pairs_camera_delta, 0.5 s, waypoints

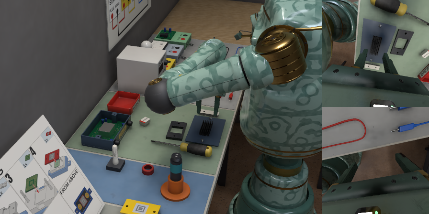R 380 -147 1911, -1 85 52, 27 -50 82, 110. L 152 11 1544, -1 85 52, -96 -15 22, 44. Base. Camera 900, 1 -85 -52

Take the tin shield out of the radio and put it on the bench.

R: position x=+0 y=+0 z=+0 | L: position x=+0 y=+0 z=+0 | base forward=-4 left=+56 turn_left=-0.1
